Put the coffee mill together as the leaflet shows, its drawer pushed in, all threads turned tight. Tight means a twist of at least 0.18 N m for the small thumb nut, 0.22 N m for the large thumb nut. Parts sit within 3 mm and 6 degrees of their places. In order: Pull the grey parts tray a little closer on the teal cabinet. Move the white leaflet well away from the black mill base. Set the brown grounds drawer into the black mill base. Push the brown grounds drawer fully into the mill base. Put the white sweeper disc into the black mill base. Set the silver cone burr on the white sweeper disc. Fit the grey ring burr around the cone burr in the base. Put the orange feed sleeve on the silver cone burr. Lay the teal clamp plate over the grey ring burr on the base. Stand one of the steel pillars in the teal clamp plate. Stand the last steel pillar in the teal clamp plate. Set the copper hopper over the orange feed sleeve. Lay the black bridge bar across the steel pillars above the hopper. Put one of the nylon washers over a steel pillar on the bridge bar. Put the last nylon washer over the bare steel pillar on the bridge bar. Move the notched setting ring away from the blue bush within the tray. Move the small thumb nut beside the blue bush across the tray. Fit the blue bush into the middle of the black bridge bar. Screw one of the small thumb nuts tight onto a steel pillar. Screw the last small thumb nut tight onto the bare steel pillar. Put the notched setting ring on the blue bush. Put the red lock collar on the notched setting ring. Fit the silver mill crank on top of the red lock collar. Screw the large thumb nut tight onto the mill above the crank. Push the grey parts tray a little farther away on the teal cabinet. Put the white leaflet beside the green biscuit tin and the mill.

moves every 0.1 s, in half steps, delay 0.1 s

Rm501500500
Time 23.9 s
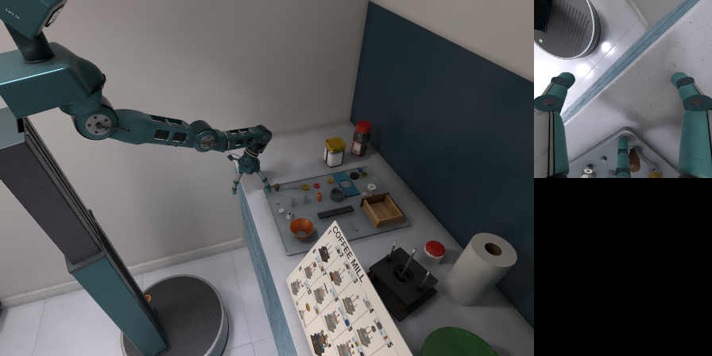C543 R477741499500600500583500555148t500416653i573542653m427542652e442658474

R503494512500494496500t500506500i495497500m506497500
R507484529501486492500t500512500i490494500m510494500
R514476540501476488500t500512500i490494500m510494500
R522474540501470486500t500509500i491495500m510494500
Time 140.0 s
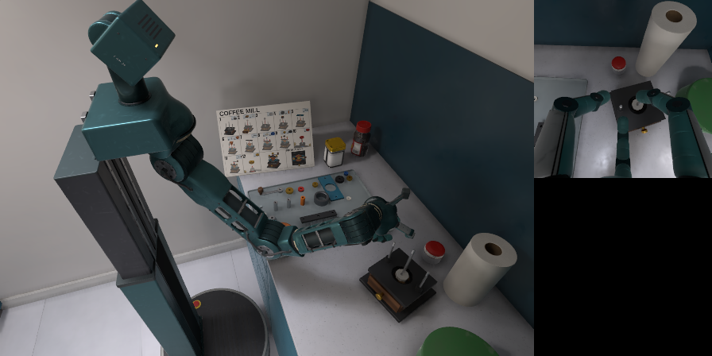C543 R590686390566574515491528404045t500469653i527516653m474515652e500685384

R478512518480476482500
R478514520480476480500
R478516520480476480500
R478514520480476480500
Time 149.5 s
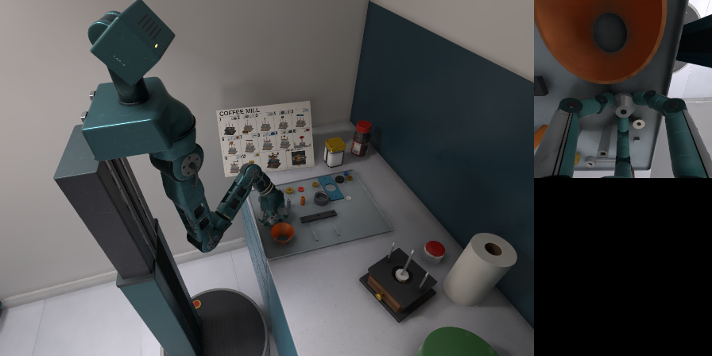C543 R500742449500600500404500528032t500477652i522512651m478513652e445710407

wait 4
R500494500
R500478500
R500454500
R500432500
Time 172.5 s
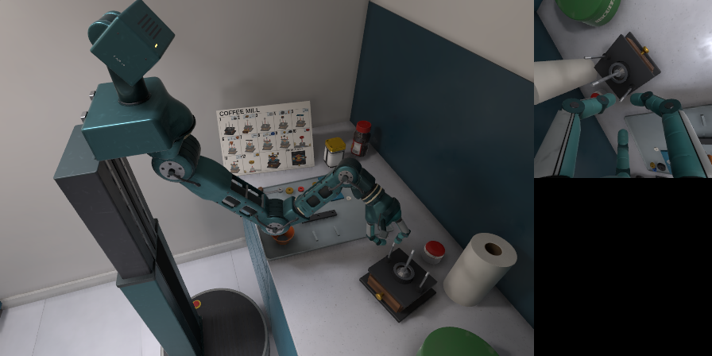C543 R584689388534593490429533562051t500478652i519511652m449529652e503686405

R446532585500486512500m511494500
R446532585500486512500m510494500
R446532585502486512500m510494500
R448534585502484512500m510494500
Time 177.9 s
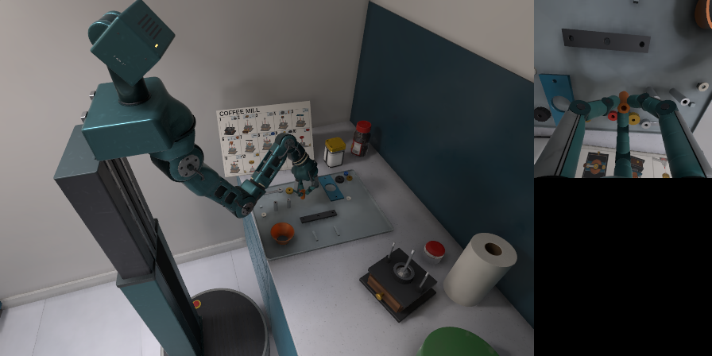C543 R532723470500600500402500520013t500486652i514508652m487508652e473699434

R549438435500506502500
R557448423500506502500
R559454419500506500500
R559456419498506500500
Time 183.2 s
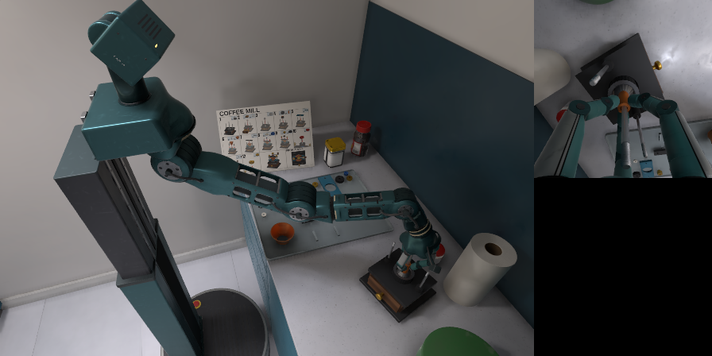C543 R602711378499600499410500544017t500484652i516509652m485509652e521658395

Rt500497500i502501500m498501500
Rt500497500i503501500m497502500
Rt500496500m498501500
Rm498501500
Rt500498500
Rt500499500
hold
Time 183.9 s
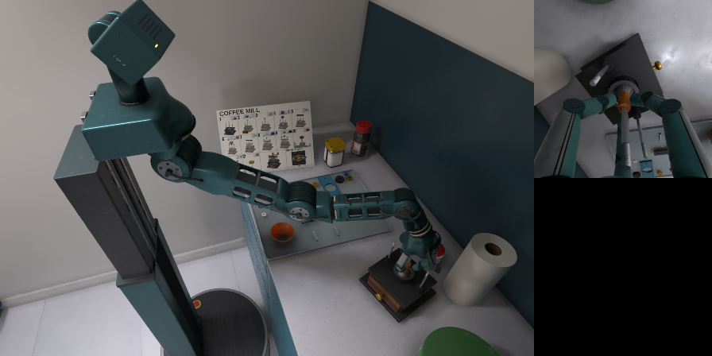C543 R602711378499600499410500544025t500479652i518511652m482511652e521658395

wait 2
R500484500
R500456500
R500428500
R500412500
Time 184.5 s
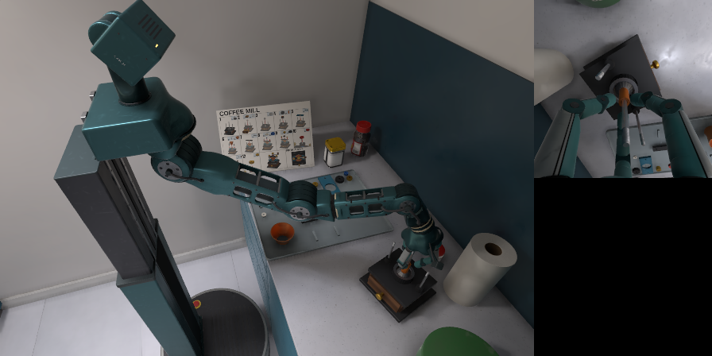C543 R602705378499600499410500544026t500479652i518511652m482511652e522657394

R500414500
R498432500
R498456500
R500480500
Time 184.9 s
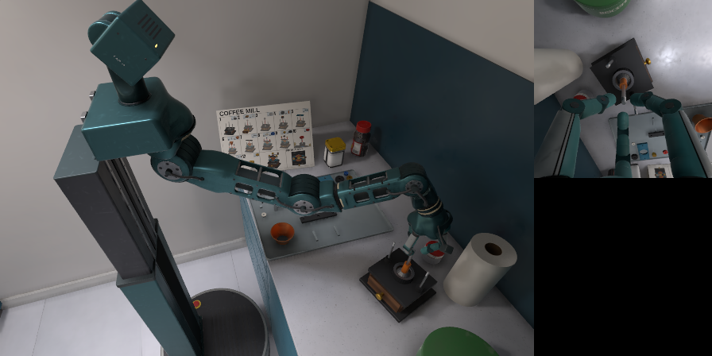C543 R602688378500600499410500544026t500479652i518511652m482511652e524651394

hold
hold
R495484528500496502500t500494500i506503500m494503500
R487468558500490504500t500491500i508505500m492505500
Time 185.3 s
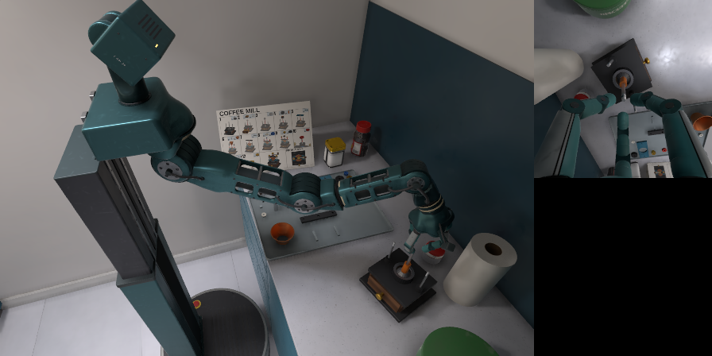C543 R602687378499600500410499544026t500479652i518511652m482511652e524650394

R477468582500484508500
R470478595500482510500
R466488601500482512500
R464498599500482512500
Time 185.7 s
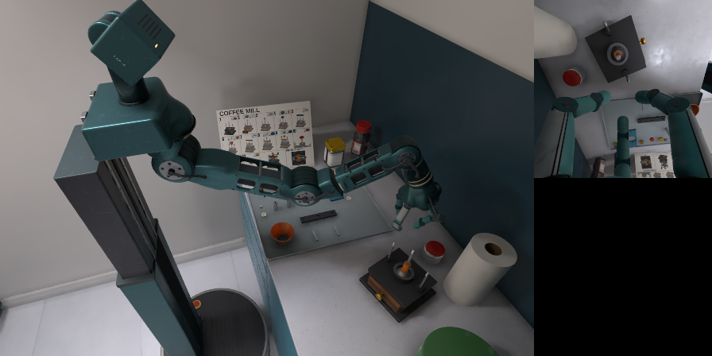C543 R596681396494600499406494533043t500470652i526515652m474515652e524651402

R462504597502482512500
R460510599502484512500
R460512599502484512500
R460514599502482514500
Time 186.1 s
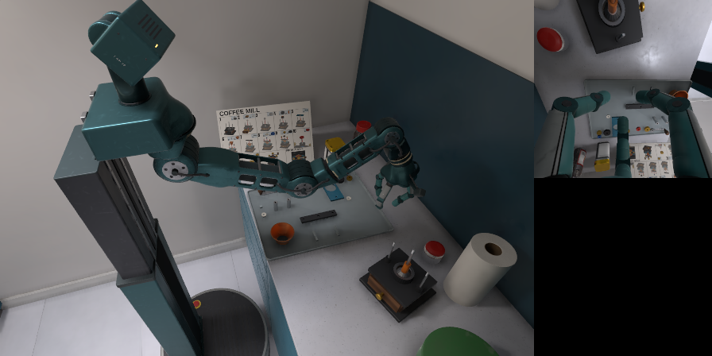C543 R587682418486599498403486521044t500470652i526515652m474515652e523655414

R460514599500482514500
R460516597500484512500
R460516597502484512500
R460516597502482512500
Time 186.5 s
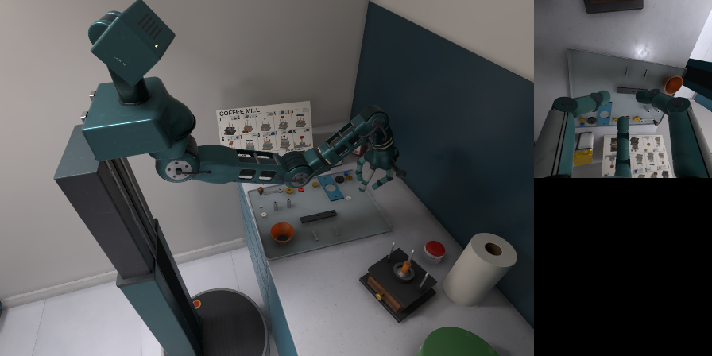C543 R578685440477597496403477508044t500470652i526515652m474515652e520657426

R460516597502482510500
R460516597502484510500
R460516597502484512500
R460516597502484512500
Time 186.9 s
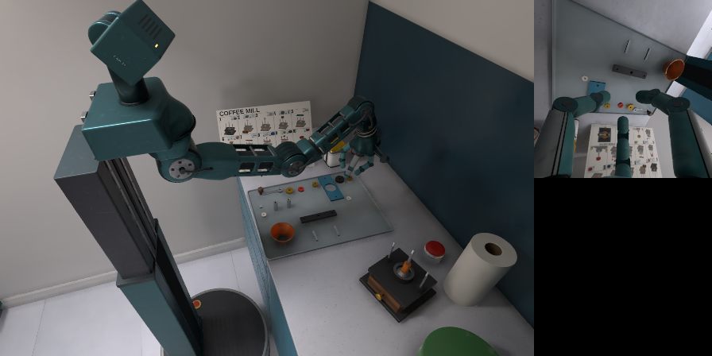C543 R569689461469595494405469495044t500470652i526515652m474515652e516656437

R460518597502482512500
R462516595504484510500
R467514579504488508500
R475510558502490506500
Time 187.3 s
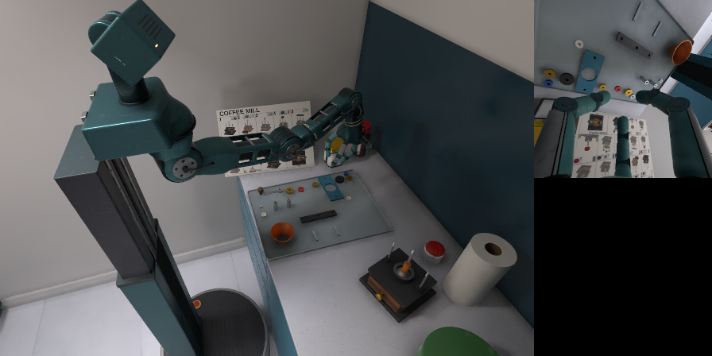C543 R560692481462592491410461483044t500470652i526515652m474515652e513650448

R487504530
R496500508502498500500
hold
R502500498
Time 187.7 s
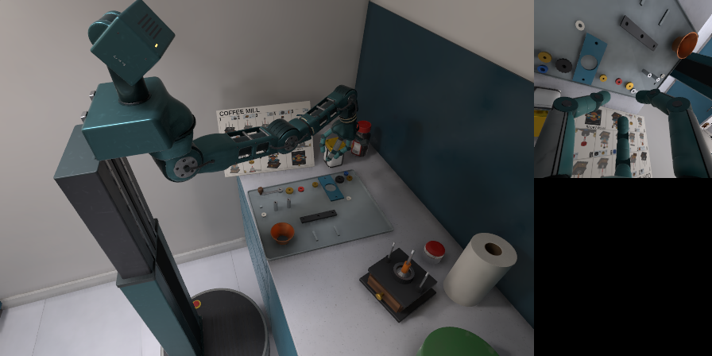C543 R558693487461591490411459479044t500470652i526515652m474515652e511646452

hold
hold
R500502500
R500508500
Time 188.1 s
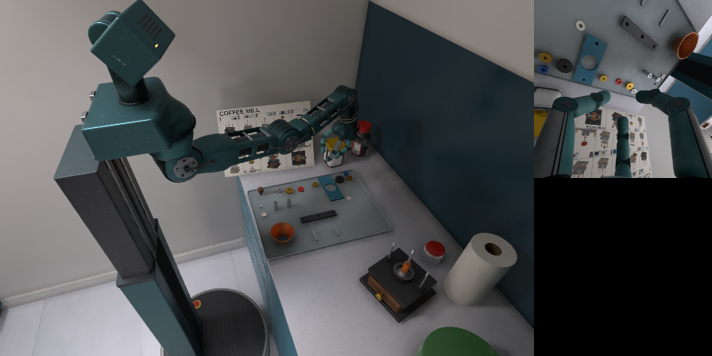C543 R558693487461591490411459479044t500470652i526515652m474515652e511646452

R500518498e500516500
R500530498e502530502
R500540500e500538500
R500542502e500536500
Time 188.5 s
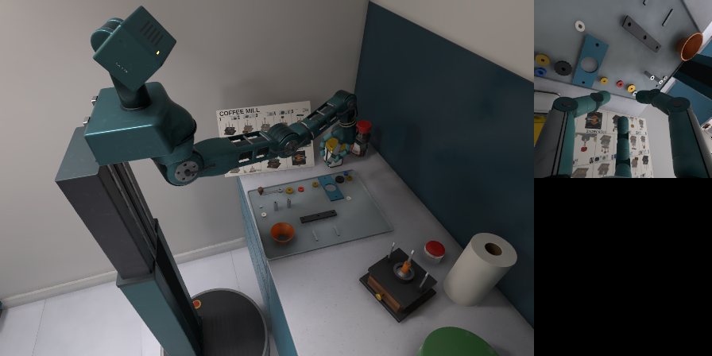C543 R558699487460591490411459479044t500470652i526515652m474515652e511649452

R500538500e500534500
R500532500e500532500
R500530500e500532500
R500532500e500532500
